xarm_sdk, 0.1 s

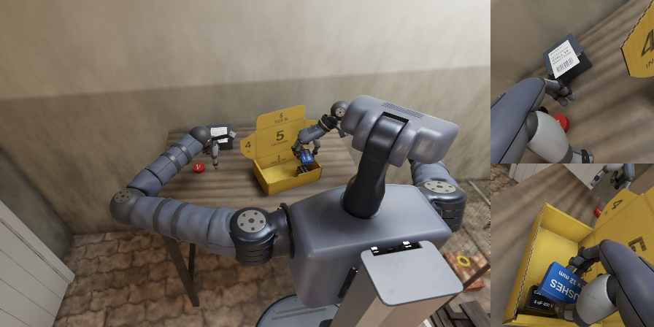R 525 -67 107, -1 5 -100, 7 100 5, 41, tips 16 17 125, 24 73 125, 7 73 125, -10 43 56, -22 42 51. L 562 289 121, 0 -8 -100, -100 7 0, 76, tips 15 -1 124, 24 -93 125, 6 -93 125, -10 -40 66, -21 -39 60. Base. Camera -278 274 873, 72 -9 -69, -16 -99 -4
right.set_servo_cartesian([524.7, -66.9, 106.6, 177.0, -0.6, 175.7])
right.set_gripper_position(364)
right.move_thumb(15.8, 17.1, 124.5)
right.move_index(24.1, 73.0, 125.2)
right.move_middle(6.6, 73.4, 125.1)
right.move_ring(-10.4, 42.8, 55.9)
right.move_little(-21.9, 41.7, 51.0)
left.set_servo_cartesian([561.9, 289.2, 121.3, -179.8, -4.6, -94.3])
left.set_gripper_position(677)
left.move_thumb(14.7, -1.4, 124.4)
left.move_index(24.0, -92.7, 125.4)
left.move_middle(6.0, -93.0, 125.1)
left.move_ring(-9.7, -40.0, 65.8)
left.move_little(-21.0, -39.2, 59.5)
base.move(0.0, 0.0, 0.0)

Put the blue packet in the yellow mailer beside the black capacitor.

right.set_servo_cartesian([517.9, -21.5, 105.2, 177.1, -0.6, 185.2])
right.set_gripper_position(232)
right.move_thumb(16.9, 29.0, 122.6)
right.move_index(22.8, 67.2, 124.1)
right.move_middle(6.3, 68.4, 123.3)
right.move_ring(-10.5, 43.1, 55.4)
right.move_little(-21.2, 40.9, 51.9)
left.set_servo_cartesian([593.2, 321.1, 120.0, -179.8, -2.5, -95.6])
left.set_gripper_position(681)
left.move_thumb(14.8, -1.1, 124.3)
left.move_index(23.9, -92.9, 125.4)
left.move_middle(6.0, -93.2, 125.1)
left.move_ring(-9.8, -39.9, 65.7)
left.move_little(-20.7, -39.3, 59.7)
base.move(0.1, 0.0, 0.0)
